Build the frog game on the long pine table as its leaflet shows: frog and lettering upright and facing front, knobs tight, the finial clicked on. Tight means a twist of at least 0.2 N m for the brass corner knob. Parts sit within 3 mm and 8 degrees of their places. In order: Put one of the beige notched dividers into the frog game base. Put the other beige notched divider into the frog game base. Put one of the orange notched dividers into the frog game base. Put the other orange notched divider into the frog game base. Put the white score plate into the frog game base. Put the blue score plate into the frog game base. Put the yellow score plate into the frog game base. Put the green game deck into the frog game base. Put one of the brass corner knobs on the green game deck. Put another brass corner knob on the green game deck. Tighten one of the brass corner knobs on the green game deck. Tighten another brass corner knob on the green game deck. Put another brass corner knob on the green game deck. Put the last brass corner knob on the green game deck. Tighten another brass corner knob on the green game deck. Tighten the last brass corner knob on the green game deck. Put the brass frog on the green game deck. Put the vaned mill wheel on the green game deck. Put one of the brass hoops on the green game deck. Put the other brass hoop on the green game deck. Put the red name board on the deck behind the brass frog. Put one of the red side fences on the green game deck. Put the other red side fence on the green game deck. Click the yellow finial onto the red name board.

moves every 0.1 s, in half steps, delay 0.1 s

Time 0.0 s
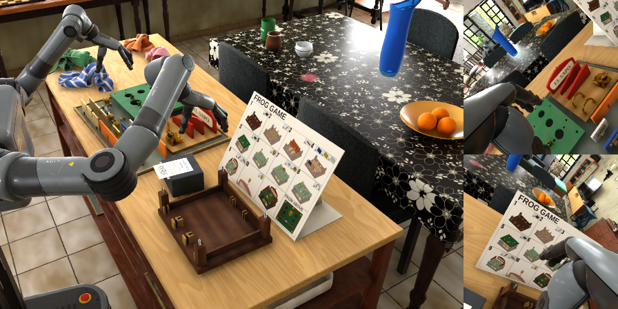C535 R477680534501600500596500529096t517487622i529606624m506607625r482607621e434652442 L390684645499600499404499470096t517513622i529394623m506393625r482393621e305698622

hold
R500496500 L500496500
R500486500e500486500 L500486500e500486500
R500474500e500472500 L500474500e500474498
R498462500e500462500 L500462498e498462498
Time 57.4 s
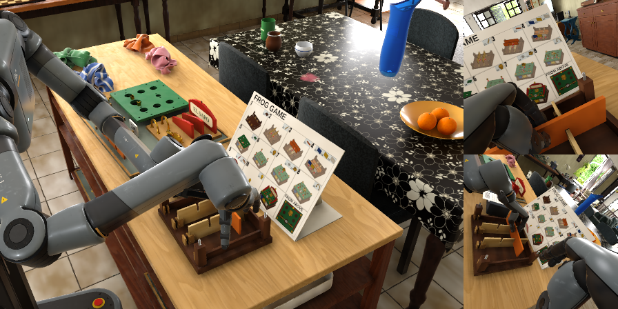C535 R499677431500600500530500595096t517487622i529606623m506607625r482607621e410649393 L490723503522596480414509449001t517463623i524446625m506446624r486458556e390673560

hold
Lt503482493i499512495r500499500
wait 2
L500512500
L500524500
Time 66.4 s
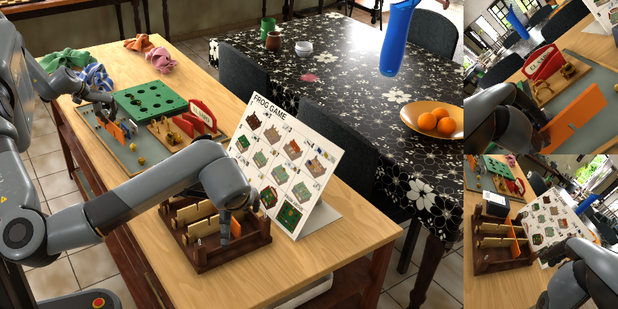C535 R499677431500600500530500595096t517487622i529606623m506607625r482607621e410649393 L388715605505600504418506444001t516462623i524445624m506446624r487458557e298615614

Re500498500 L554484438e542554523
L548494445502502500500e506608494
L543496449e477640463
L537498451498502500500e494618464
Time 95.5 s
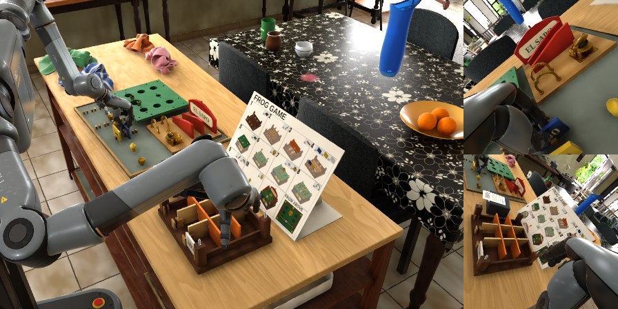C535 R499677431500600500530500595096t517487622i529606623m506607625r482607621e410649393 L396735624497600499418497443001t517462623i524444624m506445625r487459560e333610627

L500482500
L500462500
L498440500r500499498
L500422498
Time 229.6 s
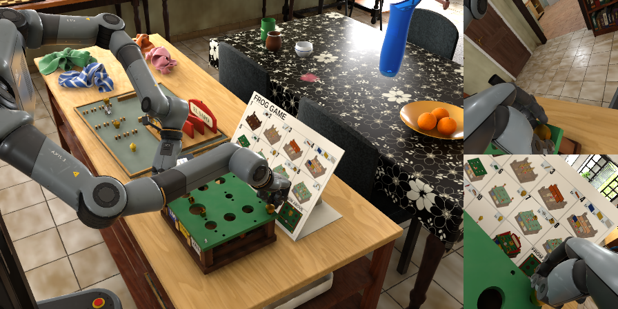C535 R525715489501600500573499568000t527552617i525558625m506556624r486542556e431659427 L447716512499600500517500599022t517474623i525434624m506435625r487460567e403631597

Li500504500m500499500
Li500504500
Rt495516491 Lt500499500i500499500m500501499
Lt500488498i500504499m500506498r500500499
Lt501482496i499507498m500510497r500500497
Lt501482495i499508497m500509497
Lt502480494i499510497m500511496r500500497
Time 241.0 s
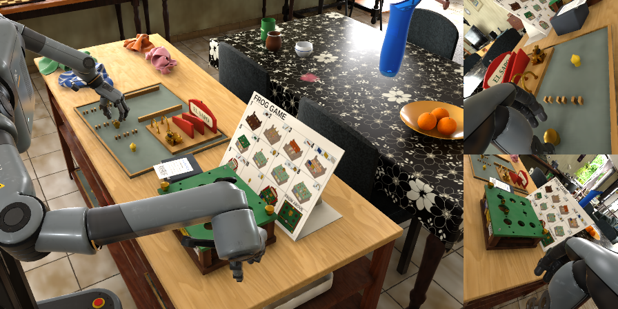C535 R503687410501600500529500596034t517522623i526572625m506572625r487541566e411639390 L384734639500600499402500521033t517478623i526429624m506428624r487460566e299633612

L498500500e473578452
Le486554465
hold
R500500500
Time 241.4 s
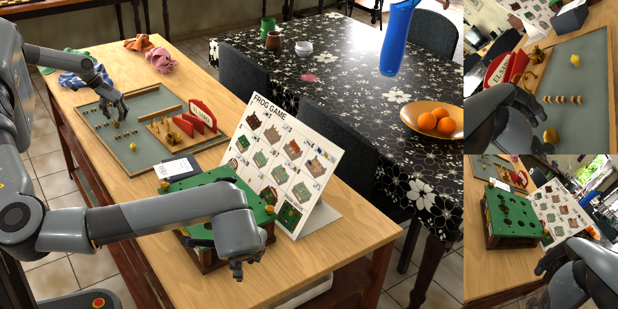C535 R503687410501600500529500596034t517522623i526572625m506572625r487541566e411639390 L384734639500600499402500521033t517478623i526429624m506428624r487460566e295644605

L500502502
hold
L500504500
L502514498
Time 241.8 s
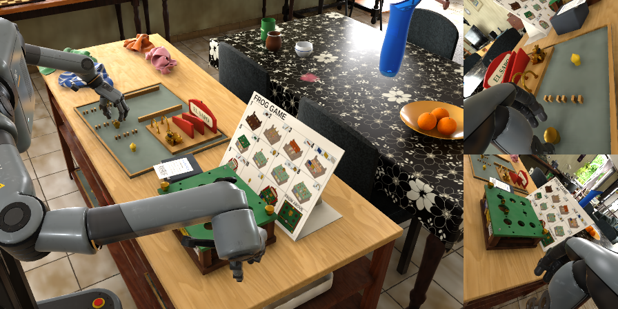C535 R503687410501600500529500596034t517522623i526572625m506572625r487541566e411639389 L384734639500600500402500521033t517478623i526429624m506428624r487460566e295644605

L502526498
L502532500
L500528500
L500516500
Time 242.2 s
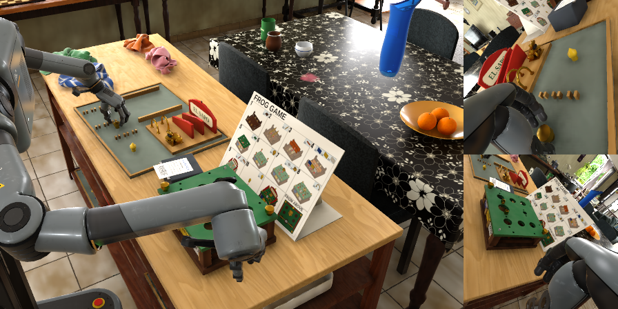C535 R503687410501600500529500596034t517522623i526572625m506572625r487541566e411639389 L384740639500600499402500521033t517478623i526429624m506428624r487460566e297648605

hold
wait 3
Lt500498500i500501500m500503500
Lt500496500i500503500m500504500
Lm500504500
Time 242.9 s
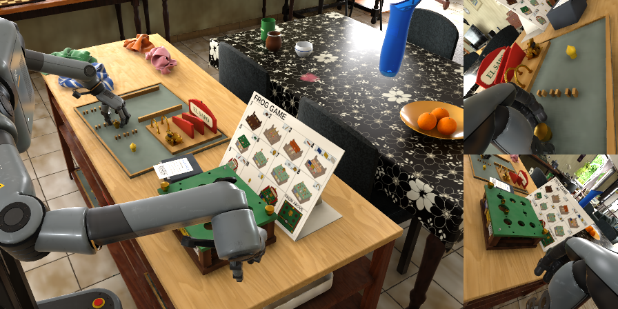C535 R503687410501600500529500596034t517522623i526572625m506572625r487541566e411639389 L384741639500600500402500521031t517477623i526429624m506430624r487460566e297648605

Lt500496500i500503500m500504500
Lt500497500i500503500m500504500
Lt500497500m500504500
Lt500497500i500503500m500504500
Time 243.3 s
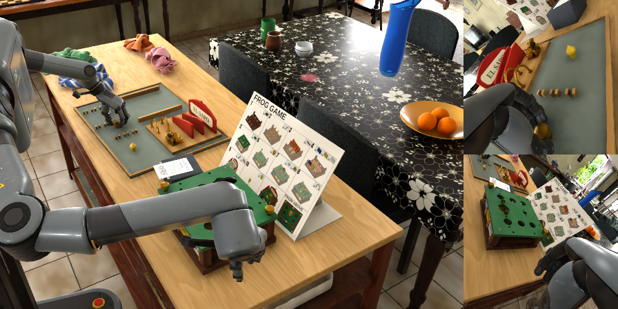C535 R503687410501600500529500596034t517522623i526572625m506572625r487541566e411639389 L384741639500600500402500521022t517473623i525433624m506434624r487460566e297648605

Lt500499500i500503500m500499500
Lt500501500
Lt500496499i500499500m500502499
Lt501489497i500503499m500506498r500500498
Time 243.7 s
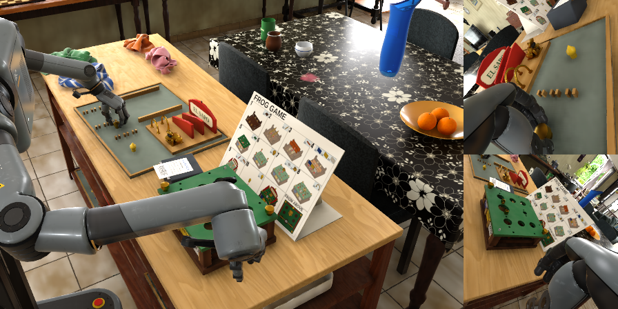C535 R503687410501600500529500596034t517522623i526572625m506572625r487541566e411639389 L384741639500600500402500521022t517473624i525435624m506434624r487460566e297648605

Lt501488497r500500497
Lt501491498m500505499
Lt501490498i500505499m500506499r500500497
Lt501489497i500506499m500507498r500500497
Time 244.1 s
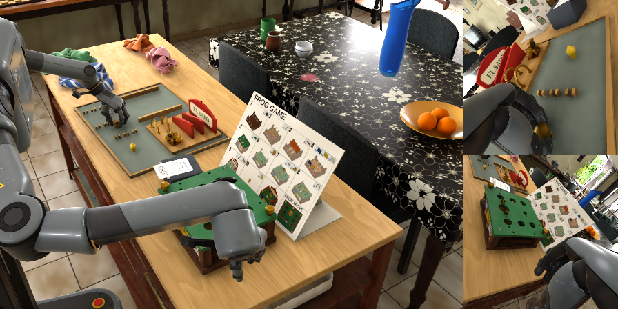C535 R503687410501600500529500596034t517522623i526572625m506572625r487541566e411639389 L384741639500600500402500521019t517470623i525434624m506436624r487460564e297648605

hold
Lt501487496m500507497r500500497
L500496500
L500478500
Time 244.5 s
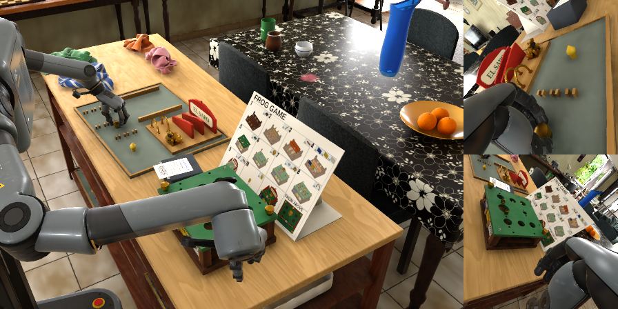C535 R503687410501600500529500596034t517522623i526572625m506572625r487541566e411639389 L384741639500600499402500521018t517470623i525435624m506436625r487460560e297648605

L500456500t501488497r500499498
L500430500
L502408498t501487497i499507498m500508497r500499498
L505398492t501485496m500509497r500499499
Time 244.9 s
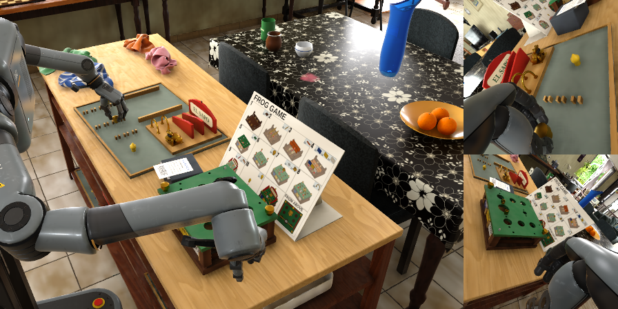C535 R503687410501600500529500596034t517522623i526572625m506572625r487541566e411639389 L384729639500600500402500521018t517470623i525435624m506436624r487459558e293640605

L513400481t501483495i499508498r500499499
L531416458t501482494i499509497m500510496r500499499e488460503
L548436435e499464510
L557458422
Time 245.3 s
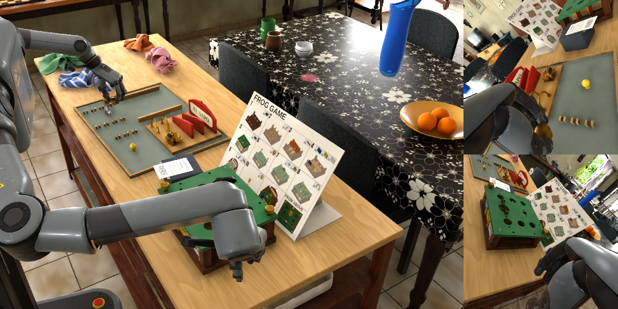C535 R503687410501600500529500596034t517522623i526572625m506572625r487541566e411639389 L388710634500600500402500521018t517470623i525435624m506436625r486458557e290633605

L560472416
L562486413
L562494411498502498500
L562496411
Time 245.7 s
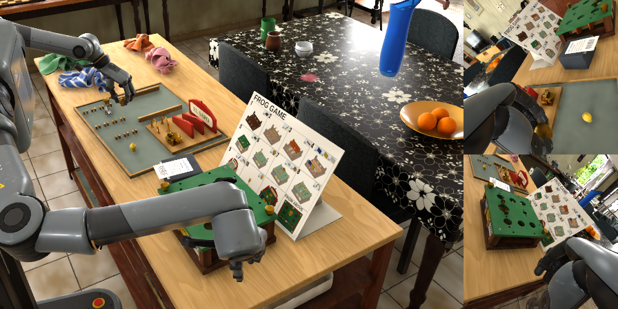C535 R503687410501600500529500596034t517522623i526572625m506572625r487541566e411639389 L402704613499600500402499521017t517470623i525436624m506436625r486457556e295631611

L564498409
L564498409500502500500
L562498409
L560500412
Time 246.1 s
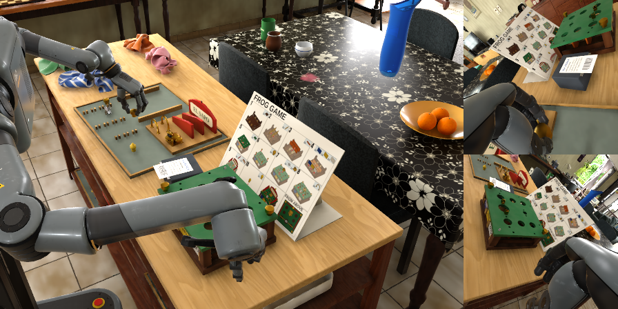C535 R503687410501600500529500596034t517522623i526572625m506572625r487541566e411639389 L416703593499600500403499523017t517470623i525436624m506436625r486457556e308640616

L560500410e570584493
L560498408
L558498406
L556500406500502498500
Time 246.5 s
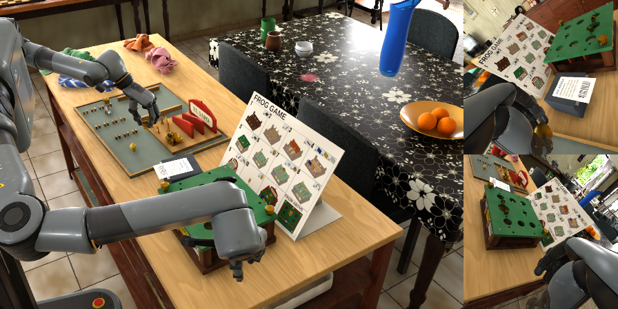C535 R503687410501600500529500596034t517522623i526572625m506572625r487541566e411639389 L429703573499600500403499523017t517470623i525436624m506436625r486457556e325658613

L554500406
L553498404
L551498404498502500500
L549500402
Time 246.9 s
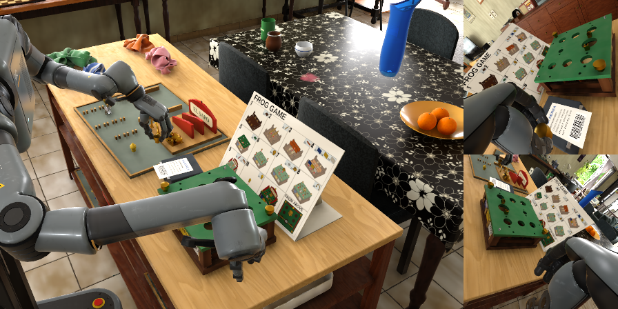C535 R503687410501600500529500596034t517522623i526572625m506572625r487541566e411639389 L441703552500600500403499524017t517470623i525436624m506436625r486457556e345671605

L547500402
L545498403
L545498401500502498500
L543498403
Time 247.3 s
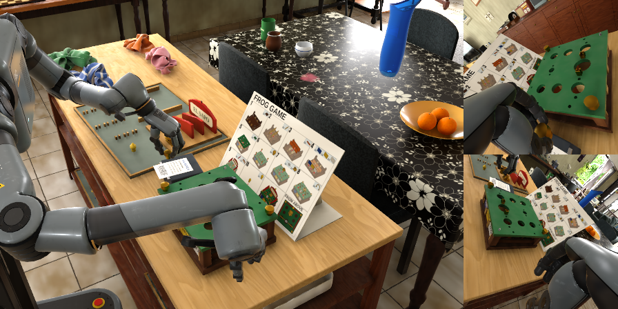C535 R503687410501600500529500596034t517522623i526572625m506572625r487541566e411639389 L450703532499600500403499525017t517470623i525436624m506436625r486457556e359676595

L543498401
L541498401
L539498401
L539498399498502498500e572478443
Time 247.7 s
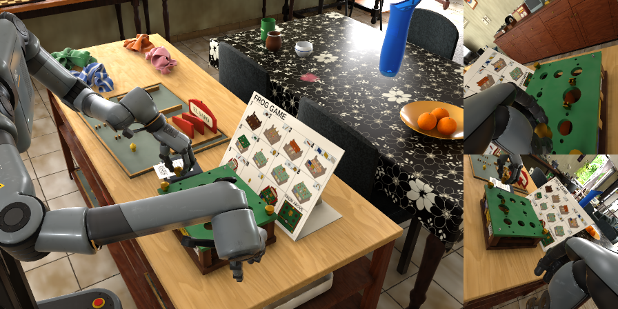C535 R503687410501600500529500596034t517522623i526572625m506572625r487541566e411639389 L461703507500600500403499526017t517470623i525436624m506436625r486457556e379678575

L539498397e585454460
L541500401e579452450
L541500403e559462428
L539498399498502500500e548464416
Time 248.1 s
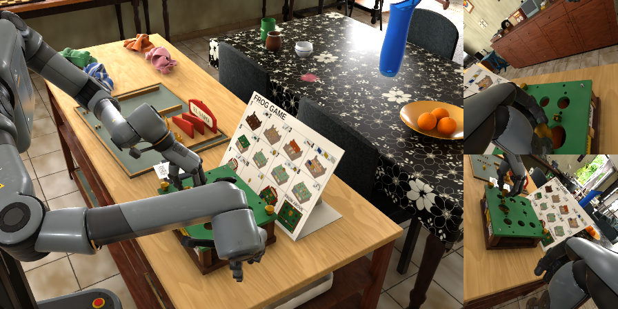C535 R503687410501600500529500596034t517522623i526572625m506572625r487541566e411639389 L469703485500600501404500527017t517470623i525436624m506436625r486457556e395669562

L537500397t503482495i499508498e553446422
L534512407e554434434
L531524424e542436441
L521536456498500498500e523458460
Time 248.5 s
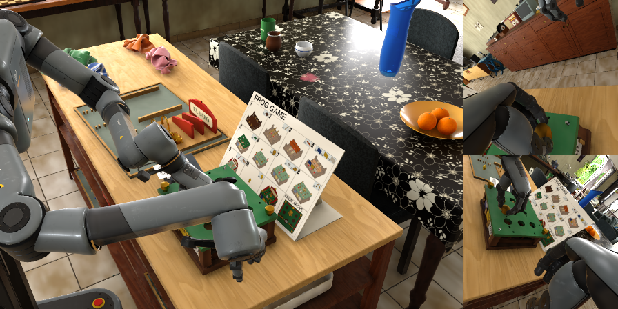C535 R503687410501600500529500596034t517522623i526572625m506572625r487541566e411639389 L477705463500600501404499527017t517470623i525435624m506437625r486457556e406655545

L509538485e511480483
L502522500
L500506502
hold
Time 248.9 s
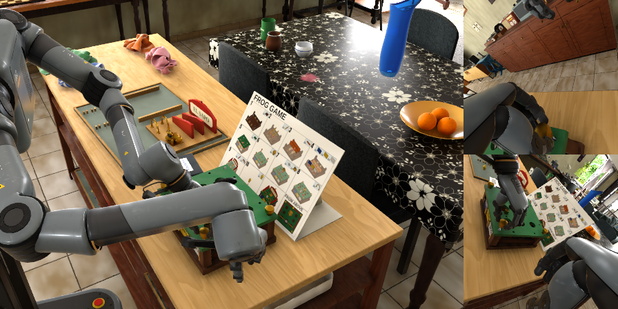C535 R503687410501600500529500596034t517522623i526572625m506572625r487541566e411639389 L479711459501600501404500528017t518470623i525435624m506437625r486457556e407653543

hold
L498506502500500498500
L498512502502500498500e504494502
L498512502e508488501
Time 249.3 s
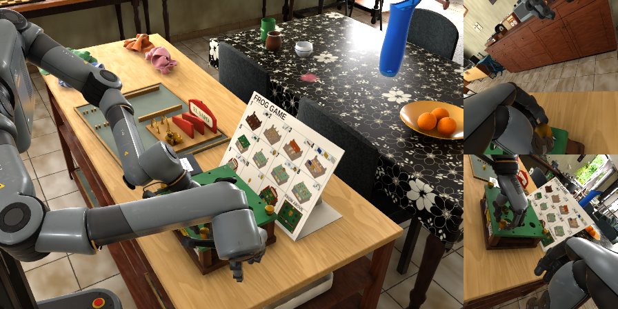C535 R503687410501600500529500596034t517522623i526572625m506572625r487541566e411639389 L479712459501600500404501527017t518470623i525435624m506437625r486457556e407653543

L500508502e506490502
L500506500e506490500
L500506500t501483494m500511495e504490502
L500506500e504492502
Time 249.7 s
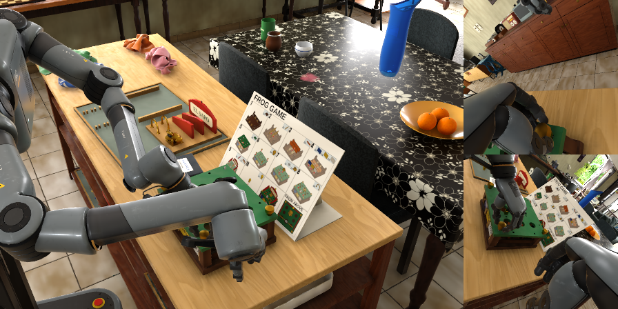C535 R503687410501600500529500596034t517522623i526572625m506572625r487541566e411639389 L479714460501600501404501527017t518470623i525435624m506437625r486457556e408650543

L500504502e506492502
Le504494502
L500502502
hold
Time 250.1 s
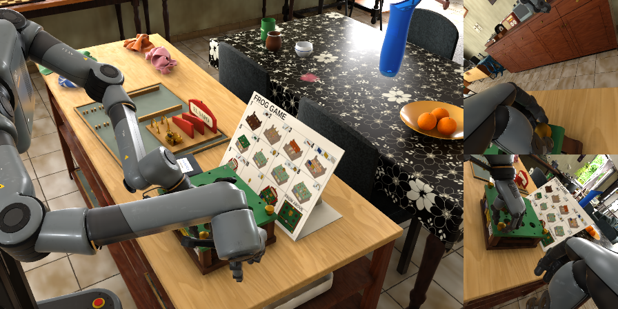C535 R503687410501600500529500596034t517522623i526572625m506572625r487541566e411639389 L479715460502600501404501527017t518470623i525436624m506437624r486457556e409649543

hold
Lt500491498i500504499m500505498
L500500502t500501500i500501500m500501500e506490502
Li500499500m500499500e508484503
L500496500t500501500i500498500m500499500
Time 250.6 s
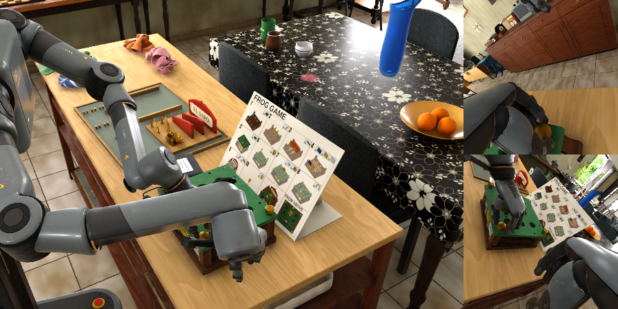C535 R503687410501600500529499596034t517522623i526572625m506572625r487541566e411639389 L479715460502600501404501527020t518472623i525435625m506436625r486457556e410647544

L498484500t500501500i500498500m500498500e512476505
L498472500t500502500i500497500m500497500e519460509
L498466498t500506500i500495500m500494500r500501504e519456509
L498468498i500496500r500501505e515462507
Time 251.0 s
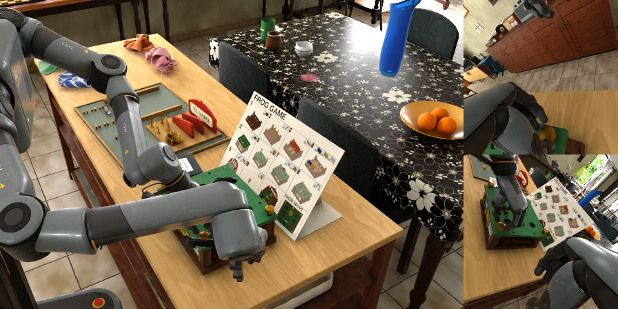C535 R503687410501600500529500596034t517522623i526572625m506572625r487541566e411639389 L479711460502600501404501527024t517473624i525432625m506434625r486457556e412643545

L500480500m500496500r500501505e508474505
Lt499501500r500501505
L500498500r500501505
Lr500501504
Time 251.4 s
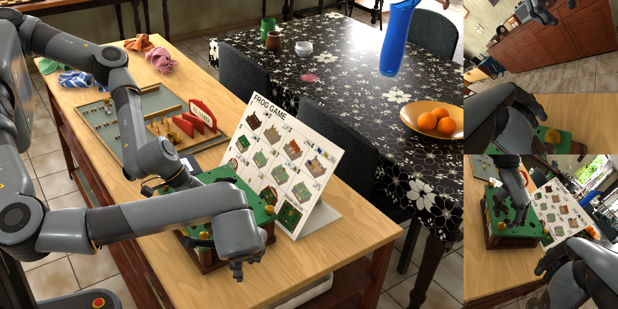C535 R503687410501600500529500596034t517522623i526572625m506572625r487541566e411639389 L479708460501600501404501527033t517478624i526429625m506429625r487459564e415637546

hold
Lr500500501
Lr500500501e494514502
Le484540503
Le478556500
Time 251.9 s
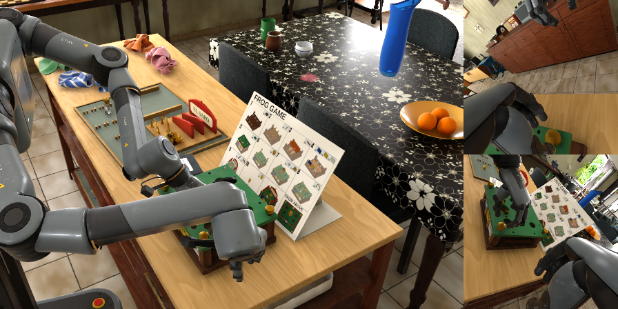C535 R503687410501600500529500596034t517522623i526572625m506572625r487541566e411639389 L479707460501600501404501527033t517478624i526429625m506429625r487460566e413641546

L500502502e474558496
Le469558490
Le467554484
Le467546482
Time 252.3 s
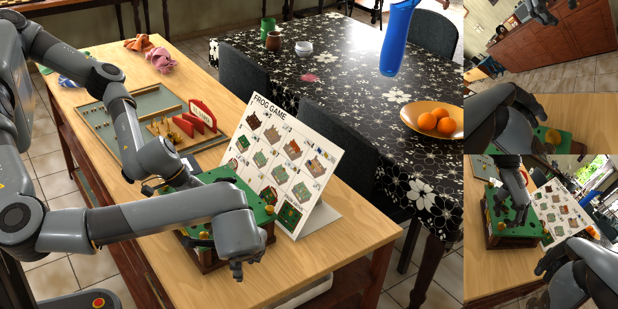C535 R503687410501600500529500596034t517522623i526572625m506572625r487541566e411639389 L479707460501600501404501528033t517478624i526429625m506429625r487460567e407653544

L500502502
hold
hold
hold
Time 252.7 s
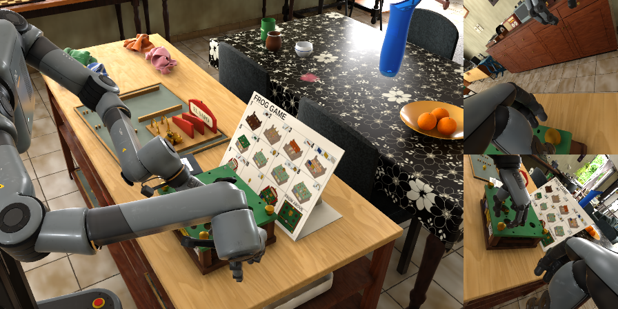C535 R503687410501600500529500596034t517522623i526572625m506572625r487541566e411639389 L479708460501600501404501528033t517478624i526429625m506429625r487460567e404656542

R488508525500494500500 L500500522500498500500
R473518550500488500500 L501500550500496500500e510494553
R463524573500486500500 L502502582500494500500e518482585
R458528587500484500500 L501502606500492500500e507492600
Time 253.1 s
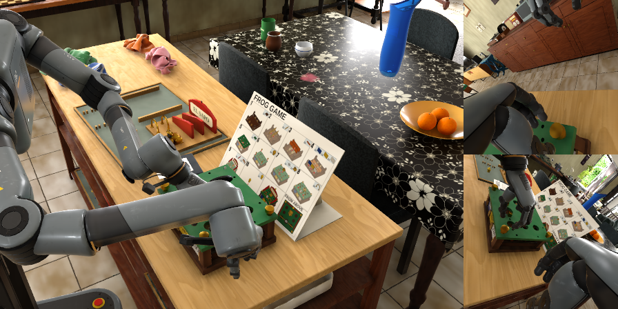C535 R500690417501600500524500597034t517522623i526572625m506572625r487540566e408641389 L479708467502600502403501526033t517478624i526429625m506429625r487460567e406655553

R454532591500482500500 L498504616498490500500e491506599
R454530591500482500500 L496504617498490502500e474514594
R454530589500482500500 L492504615500490502500e464520585
R454532587500482500500 L490506615502490502500
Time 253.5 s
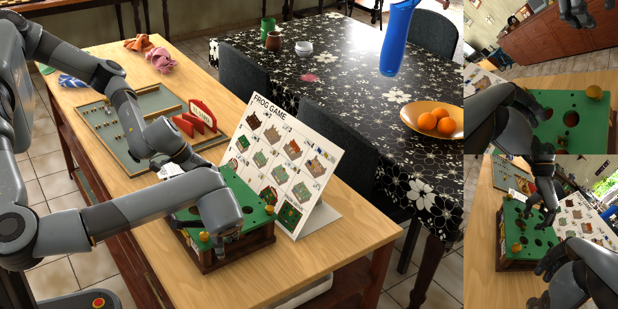C535 R490697437501600500510500599034t517522623i526572625m506572625r487541566e406646389 L479709492501600500402501518033t517478624i526429625m506429625r487460567e401658574

R456532587500482500500 L486508615500490500500
R460530583500484500500 L484508613500490500500
R470530562502488500500 L482510614500490502500e451494576
R482528535502492500500 L480508612500490502500e451488572
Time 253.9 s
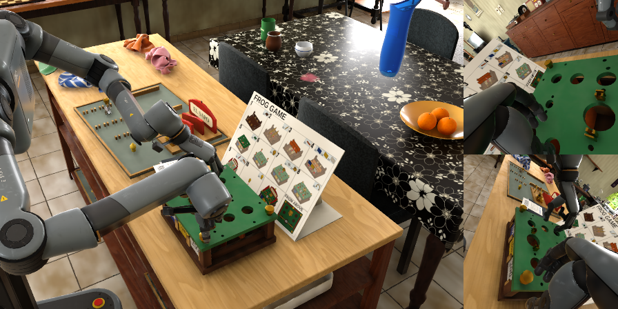C535 R481704456501600499497501600034t517522623i526572625m506572625r487541566e406651392 L476710517501600501401501511033t517478624i526429625m506429625r487460567e391659592

R493518515 L476508612500488500500e445488568
L474510610500488500500
R500498498500500500500 L472510610500490502500
L472510610502490502500
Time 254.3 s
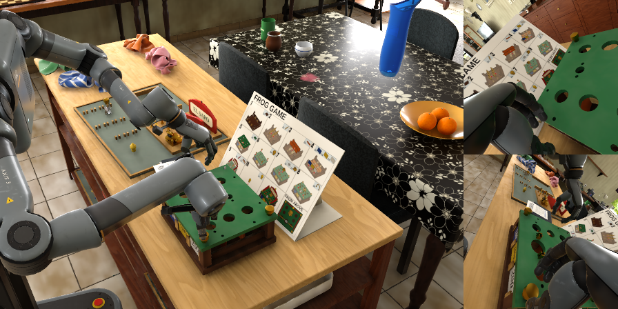C535 R480707459501600500495500600034t517522623i526572625m506572625r487541566e406652393 L471712542501600500400501502033t517478624i526429625m506429625r487460567e377656607

L470512610502490500500e439474550
R500500500 L468512611500490500500e437468548
L465512609500488502500e437468540
L463510609500488502500e438468534
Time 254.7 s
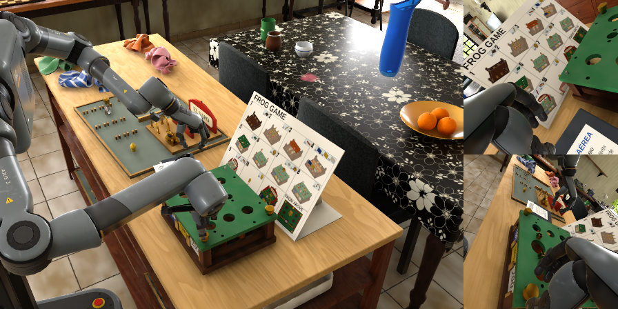C535 R480707459501600500495500600034t517522623i526572625m506572625r487541566e406652393 L464715567501600501400501494033t517478624i526429625m506429625r487460567e363650617

L461512607500490500500e440462532
L461512607500490500500
L459512607500488500500
L459512605500488500500
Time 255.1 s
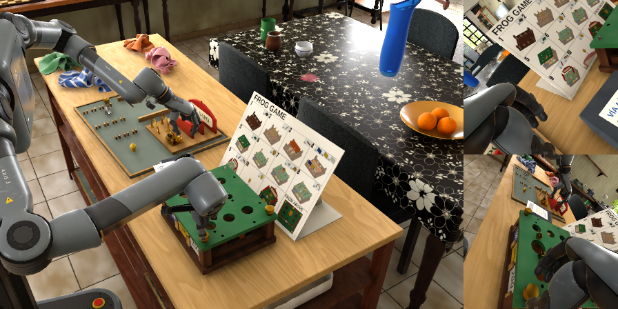C535 R480707459501600500495500600034t517522623i526572625m506572625r487541566e406652393 L456717591500600500401500486033t517478624i526429625m506429625r487460567e350642623

L457512605500490500500
L455512605500490500500
L453512603500488500500
L451512604500488500500
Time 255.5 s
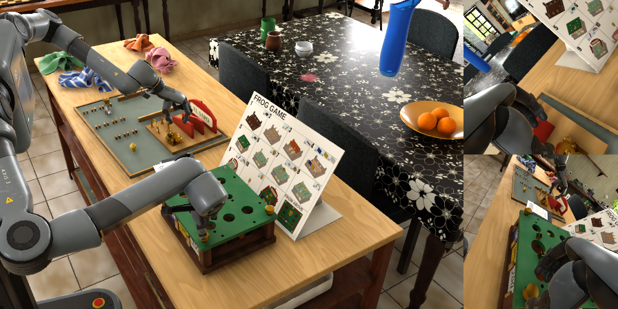C535 R480707459501600500495500600034t517522623i526572625m506572625r487541566e406652393 L446720615500600500403500477033t517478624i526429625m506429625r487460567e340634626

L449512602500490500500e474462506
L445512602500490502500
L443512598500488502500
L439512596500488500500
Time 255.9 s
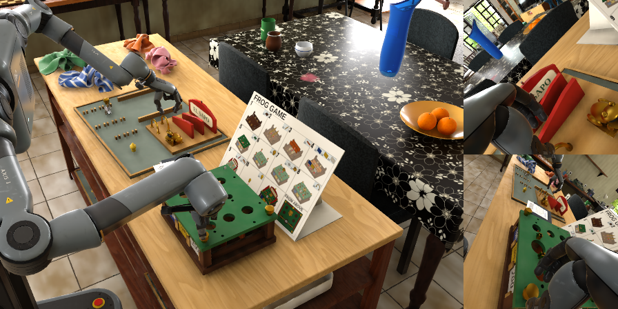C535 R480707459501600500495500600034t517522623i526572625m506572625r487541566e406652393 L435723637500600500405500469033t517478624i526429625m506429625r487460567e335626627

L434512595500490500500
L432512589500490500500
L426512585500488500500
L419512582500488500500
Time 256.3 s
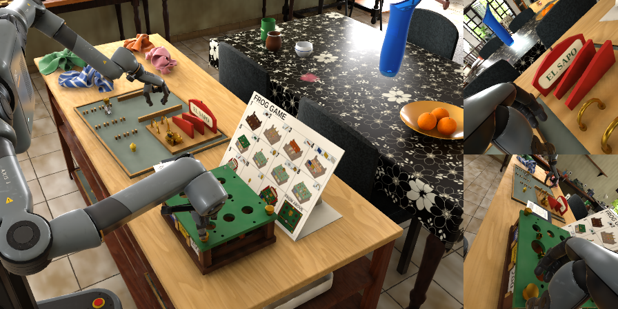C535 R480707459501600500495500600034t517522623i526572625m506572625r487541566e406652393 L422725655500600500407500463033t517478624i526429625m506429625r487460567e331623627

L413512572500490500500
L408510567502492500500
L402510555502492500500
L395510545500490500500
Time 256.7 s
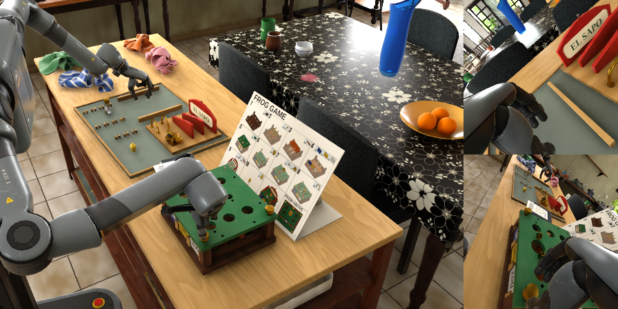C535 R480707459501600500495500600034t517522623i526572625m506572625r487541566e406652393 L401728674500600500411500455033t517478624i526429625m506429625r487460567e323621625

L393510542500490500500
L392510540500492500500
L396510535500494502500
L404510535500494500500
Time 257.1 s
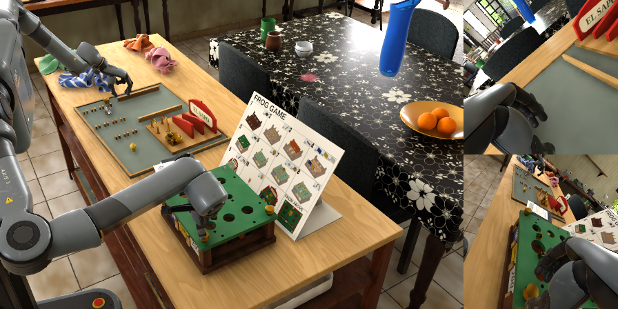C535 R480707459501600500495500600034t517522623i526572625m506572625r487541566e406652393 L377730683500600500414500449033t517478624i526429625m506429625r487460567e315621622

L432516525500494500500
L461522513
L482516505
L496504502
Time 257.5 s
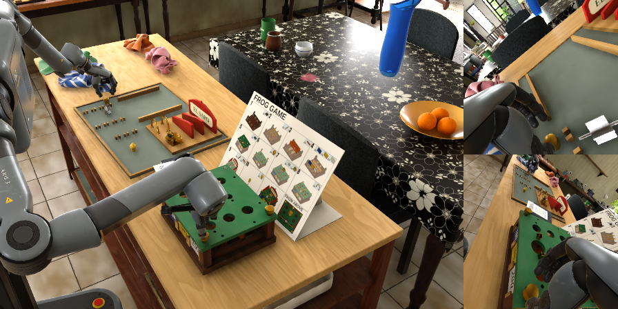C535 R480707459501600500495500600034t517522623i526572625m506572625r487541566e406652393 L364733688500600500416500446033t517478624i526429625m506429625r487460567e313623621

hold
hold
hold
hold
hold
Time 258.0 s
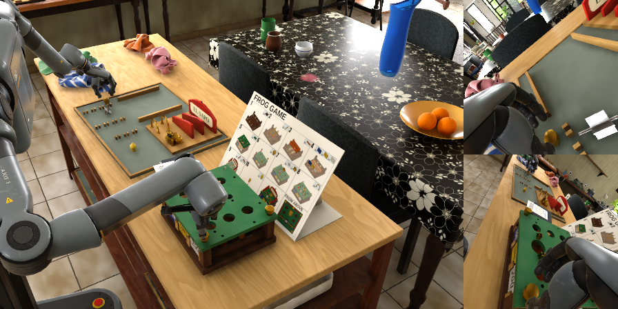C535 R480707459501600500495500600034t517522623i526572625m506572625r487541566e406652393 L364734688500600500416500446033t517478624i526429625m506429625r487460567e313624621

R502502498
hold
R500500500
hold
R498502500 L500502500
R500512502 L498514500500498500500
